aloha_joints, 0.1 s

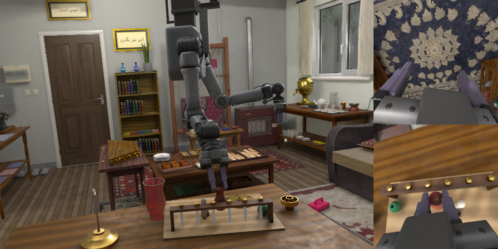R joints 1 3 76 93 0 -53 0, 176 -780 968, 17 -66 -74, -97 -25 0, 26. L joints 18 -4 6 87 -22 -106 17, 525 228 995, 0 0 -100, 0 -100 0, 94. Torso joints 612. Base. Camera 216 -1709 1340, -14 98 -17, 99 13 -6
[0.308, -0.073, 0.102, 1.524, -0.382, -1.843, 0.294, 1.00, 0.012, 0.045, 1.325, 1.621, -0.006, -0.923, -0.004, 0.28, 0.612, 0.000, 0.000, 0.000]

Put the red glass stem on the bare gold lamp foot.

[0.308, -0.074, 0.101, 1.524, -0.382, -1.843, 0.294, 1.00, 0.017, 0.032, 1.401, 1.761, -0.094, -1.049, 0.009, 0.19, 0.613, 0.000, 0.000, 0.000]
